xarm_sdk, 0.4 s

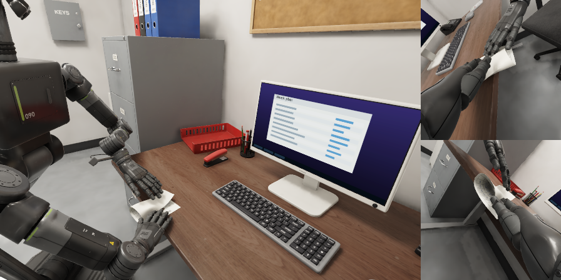R 502 -152 677, 0 41 -91, 0 91 41, 30, tips 56 104 75, 27 143 97, 5 154 101, -18 145 97, -40 123 85. L 393 6 740, 8 -4 -100, -93 36 -9, 29, tips 55 -104 74, 27 -143 97, 5 -153 102, -18 -144 98, -40 -123 85. Camera 749 -667 1285, -10 91 -39, 99 12 2
right.set_servo_cartesian([502.0, -151.5, 677.2, 155.7, 0.2, -180.0])
right.set_gripper_position(264)
right.move_thumb(55.8, 103.8, 74.6)
right.move_index(26.7, 143.4, 96.6)
right.move_middle(4.7, 153.8, 101.5)
right.move_ring(-17.8, 144.8, 97.3)
right.move_little(-40.0, 122.7, 85.4)
left.set_servo_cartesian([392.7, 6.4, 740.0, -174.9, -0.7, -111.5])
left.set_gripper_position(261)
left.move_thumb(55.4, -103.6, 74.2)
left.move_index(26.8, -143.3, 97.0)
left.move_middle(4.8, -152.9, 101.6)
left.move_ring(-17.7, -144.4, 97.8)
left.move_little(-40.1, -122.9, 85.1)

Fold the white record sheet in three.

right.set_servo_cartesian([500.7, -152.9, 670.3, 157.8, -0.1, -179.8])
right.set_gripper_position(131)
right.move_thumb(55.8, 103.9, 74.6)
right.move_index(25.6, 141.2, 99.3)
right.move_middle(4.8, 141.8, 112.5)
right.move_ring(-17.7, 145.3, 96.9)
right.move_little(-39.8, 122.5, 84.9)
left.set_servo_cartesian([395.7, 5.9, 723.8, -179.7, -2.1, -110.0])
left.move_thumb(55.3, -103.6, 74.2)
left.move_index(26.7, -143.3, 97.0)
left.move_ring(-17.8, -144.8, 98.1)
left.move_little(-40.2, -122.9, 85.1)
